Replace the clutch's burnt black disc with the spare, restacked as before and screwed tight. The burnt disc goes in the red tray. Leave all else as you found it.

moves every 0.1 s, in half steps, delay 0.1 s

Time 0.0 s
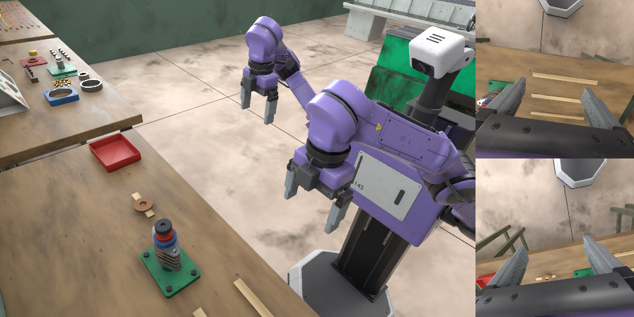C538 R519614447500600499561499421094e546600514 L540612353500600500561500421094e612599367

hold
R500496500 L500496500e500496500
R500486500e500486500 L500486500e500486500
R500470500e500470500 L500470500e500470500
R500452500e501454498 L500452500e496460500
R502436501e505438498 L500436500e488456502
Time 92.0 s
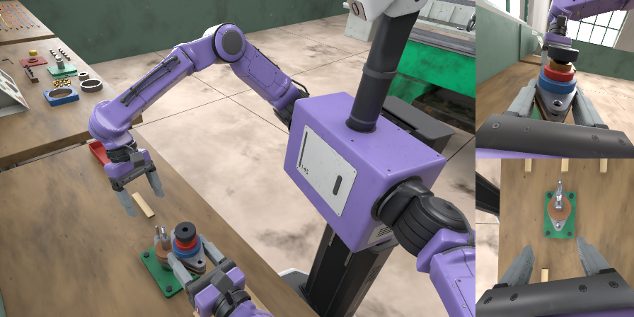C538 R450643384530593479445499416073e494565447 L479633346436500577577500564058e588608274

R466480546506366533497 L432494590
R464480540500364532500e499498520 L436494584
R465480536494362533496e498492542 L446494573
R466480532488362531500e496494564 L461496553
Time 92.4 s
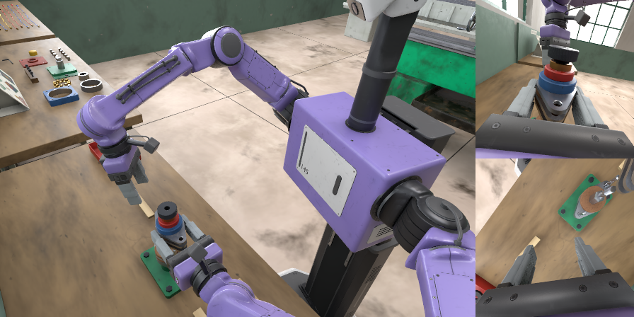C538 R444640391519598501512499401066e494566446 L468633360436500577577500564058e573610277

R468480528484370528500e492498574 L477496535
R479484519487404519500 L489494519
R489490511492444511500
L500494502
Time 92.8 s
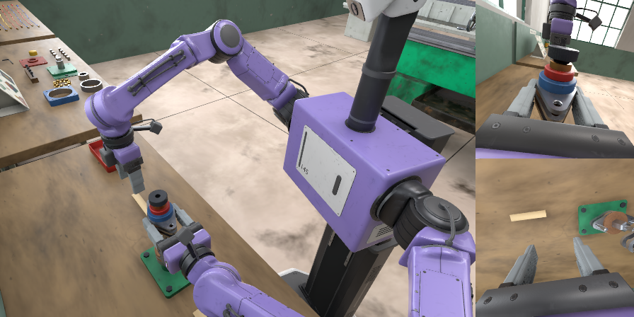C538 R438637396502600501575499434062e493565457 L462633367436500577577500564058e566612280

hold
hold
R502498500
hold
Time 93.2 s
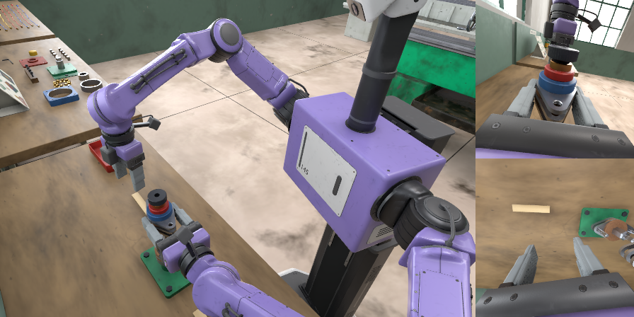C538 R438637396500600500579500439062e492565458 L462633367436500577577500564058e566612280

hold
hold
L504494503
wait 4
R509490491500456500500 L500512500
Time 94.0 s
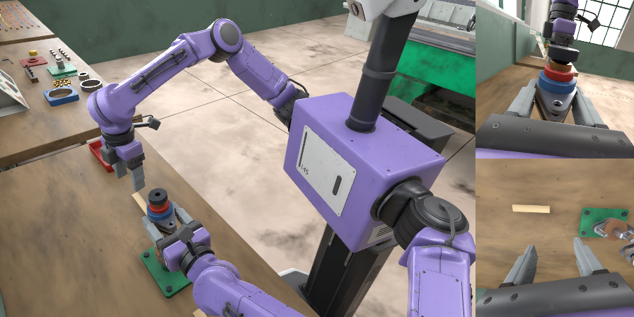C538 R438637396500600500579500439062e492565457 L463633367436500577577500564058e566612280

R517480482500412500500 L500530498
R524472475500374500500 L500548500
R526470471498356500500e480526517 L502558500
R528470471500348500500e476530515 L502558500
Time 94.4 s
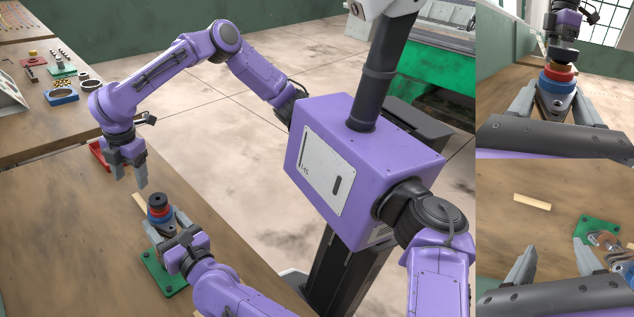C538 R440634393500600500597500478062e491567459 L462638367436500577577500564058e565616280

R528470469500344498500e476532511 L502554500e497540504
R530472470500344498500e477532503 L502548500
R531476468500344498500e478532499 L502544500
R533482464498344500500e478532495 L502540500
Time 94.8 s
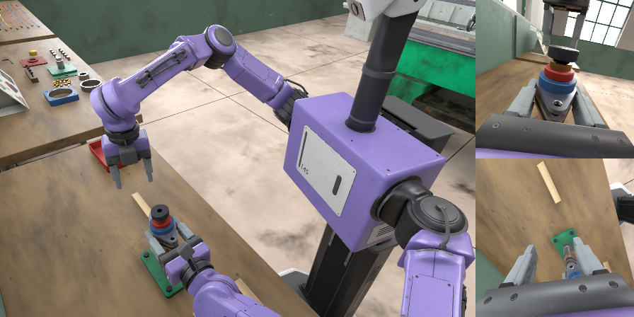C538 R444630389500600500583499556062e487572460 L462647367436500577577500564058e564622281

R535486462498342500500e477536491 L502536500
R536494458500342500500e478538487 L500530500
R538498457500342500500e476540481
R540502455500344500500e479542477
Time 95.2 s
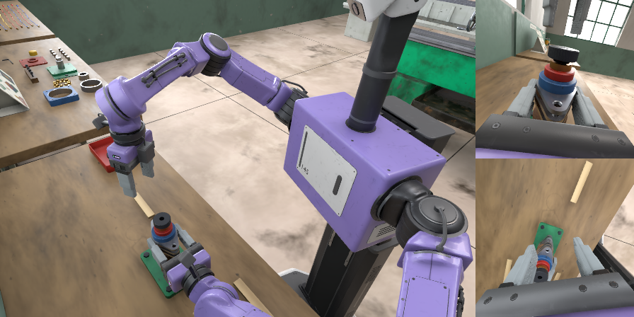C538 R449628383500600500514500599062e484578458 L462653367436500577577500564058e564624282

R541504453500344500500e479544473
R541504453500344498500e480548467
R541504453500344498500
R541506453498342498500
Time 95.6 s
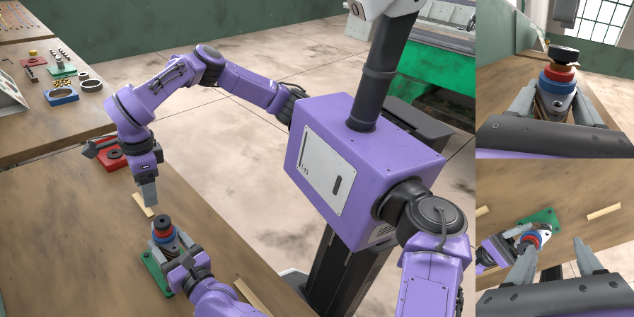C538 R455628376500600501436500577062e481585454 L462654367436500577577500564058e564624282

R543506453498342500500
R542506455498344500500e487550460
R540506457500354500500e491550460
R529504467500394500500
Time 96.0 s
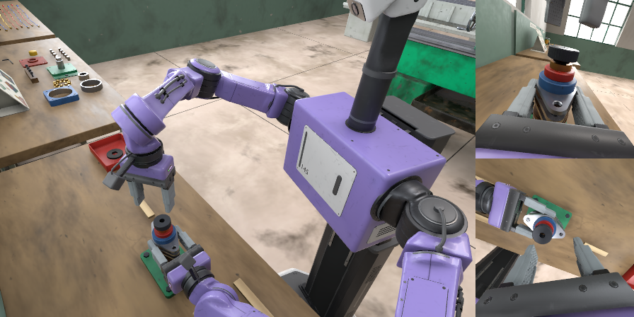C538 R461629368500600500400500504062e479592448 L462654367436500577577500564058e564624282

R517502482500438500500
R507500493
hold
hold
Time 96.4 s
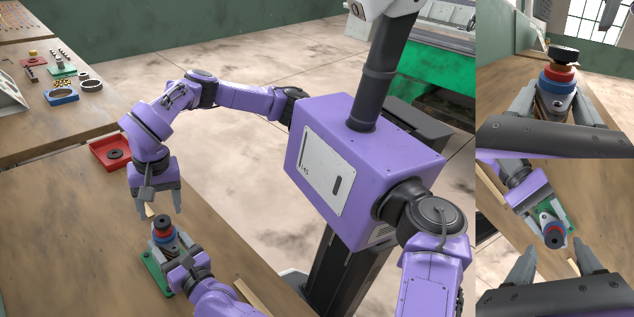C538 R464630365500600500405500468062e478595445 L462654367436500577577500564058e564624282

hold
R504524501500484500500 L500504500
R504550499500470500500 L500512500
R504566501500468500500 L500520500
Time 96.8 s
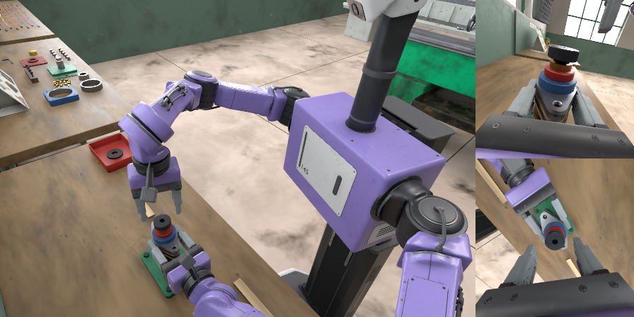C538 R464631365500600500406500465062e478595445 L462654367436500577577500564058e564624282

R502566500 L500520500
R502550500500488500500 L500514500
R502532500 L500508500
hold
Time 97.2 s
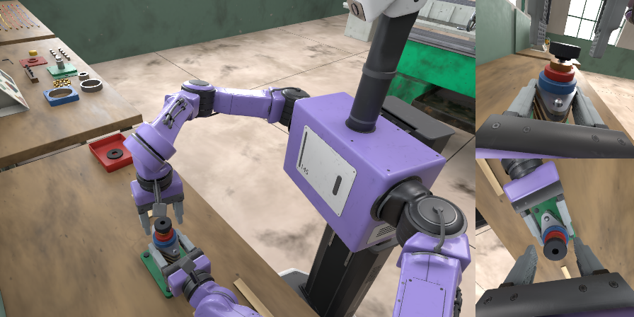C538 R464641365500600500411500454062e477602446 L462657367436500577577500564058e564626282

hold
hold
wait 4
R500500500
hold
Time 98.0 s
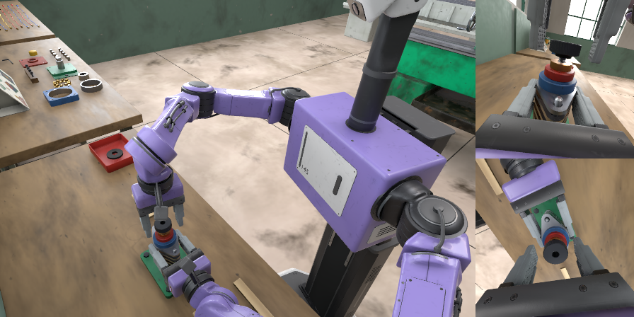C538 R464642365500600500412500453062e477603446 L462657367436500577577500564058e563627283

hold
R500500500500500500460 L500500500500500500523
R500500500500500500460
R500500500500500500460
R500500500500500500490 L502502500
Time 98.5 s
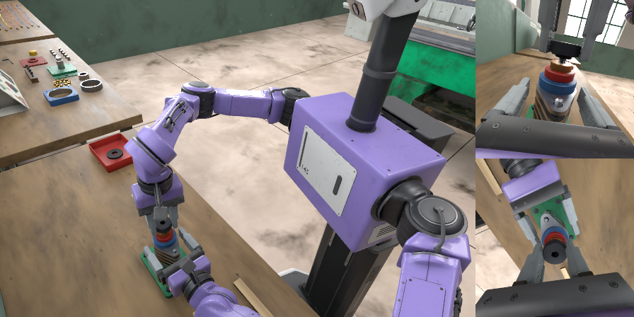C538 R464642365500600500412500453037e477603446 L462657367436500577577500564081e563627283

R500500500500526500490e500498500
R500500500500574500490
R500500500500620500500e505464507 L510500489
R502500500500650500500 L526500469
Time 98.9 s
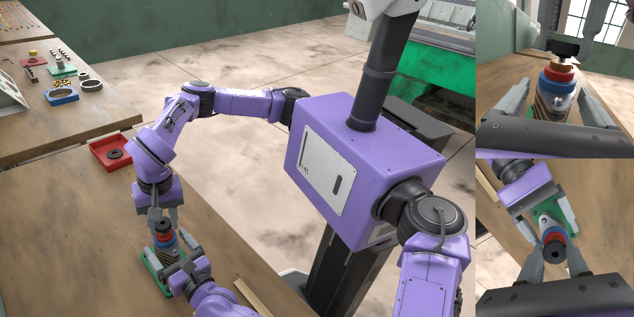C538 R464642365500600500402500480037e477601446 L463658367436500577577500564081e564627283

R502500500500664500500e511448508 L548498442
R502500502500668500500 L567496418
R504500501500670500500 L579488404
R504500501500670500500e518444500 L586480398
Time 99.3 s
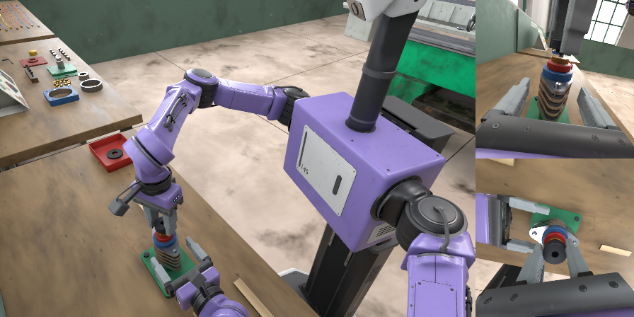C538 R464642365500600500421500562037e479592447 L471657356436500577577500564081e574623278

R504500501500670500500 L584474402
R506500501500668500500 L576472413
R506500501500668500500e525444493 L557476433
R506500499502670500500 L536484458
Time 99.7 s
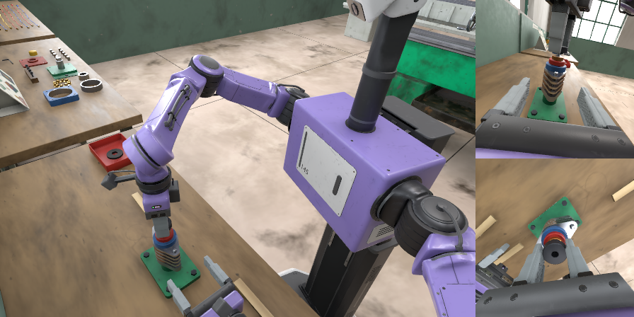C538 R464642365500600500499500600037e482584447 L483654342436500577577500564081e589617274

R506500499502670500500e530446486
R506502499502670500500
R504502497502670500500
R504502497502670500500e539448477
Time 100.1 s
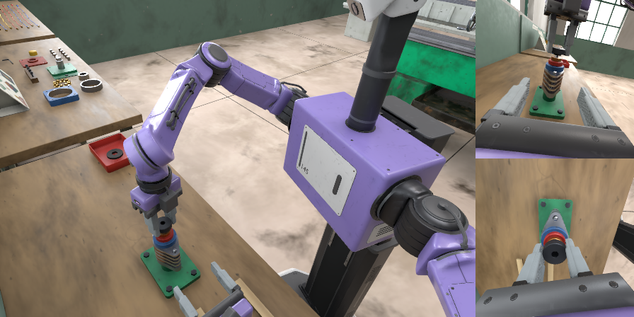C538 R464642366500600500577500563037e487575445 L485653340436500577577500564081e591616273

R504502497502670500500
R503502496500670500500
R503502496500670500500e546454470
R501502496500670500500
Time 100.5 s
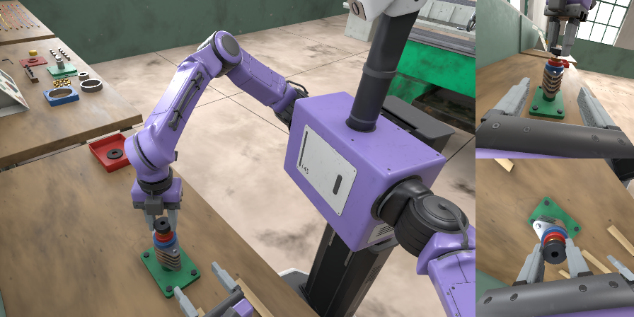C538 R464642366500600500600500490037e492569442 L485653340436500577577500564081e591616273

R501502496500670500500
R499502496500670502500e554464459
R499502496502670502500
R498502498502670502500
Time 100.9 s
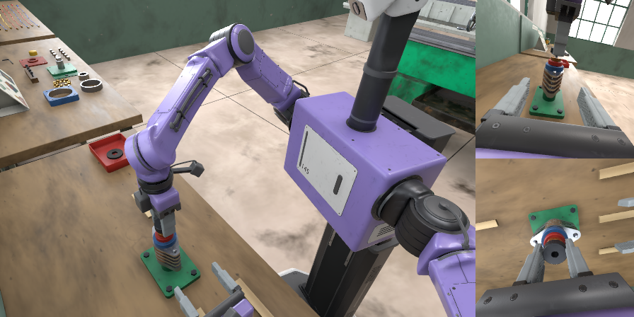C538 R465642365500600500555500416037e500563437 L485653340436500577577500564081e592616273

R496502497502670502500
R496502499502670502500e557482453
R496502499502670502500
R496502501502668502500e543492463
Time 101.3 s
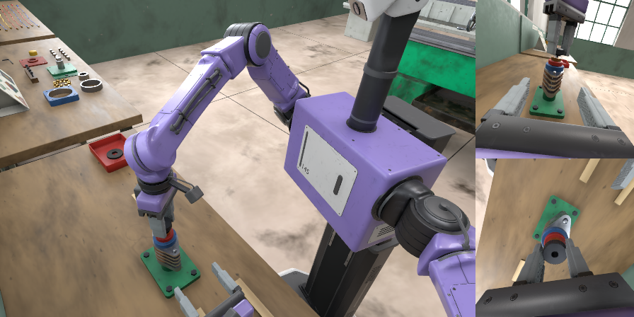C538 R465643365501600499458500409037e510558429 L485653340436500577577500564081e592616273

R496502501502642502500
R498500502502594500500e516500486
hold
hold
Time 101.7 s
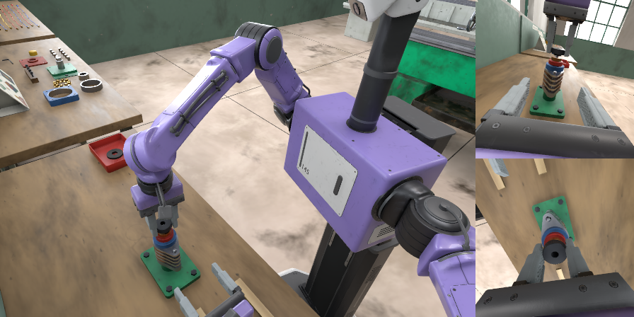C538 R464643365500600499413500450037e514558425 L485653340436500577577500564081e592616273

R497500504502506500500
hold
hold
hold
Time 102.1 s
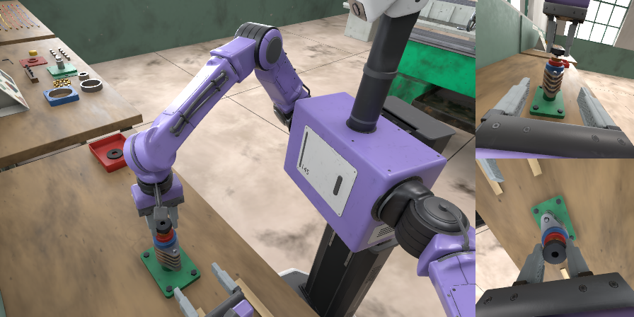C538 R464643365500600499412500453037e514558425 L485653340436500577577500564081e592616273

hold
hold
L496502501
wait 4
R497500504502448500517
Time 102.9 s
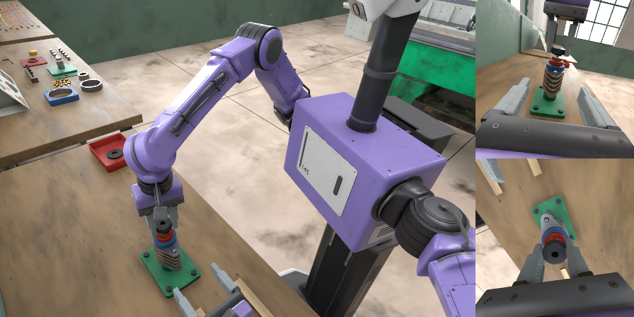C538 R464643365500600499412500453037e514558425 L485653340436500577577500564081e591616273

R499502504502398500500
R500502502500356500500
R502502500500340498500e444514545
R500500500500334498500
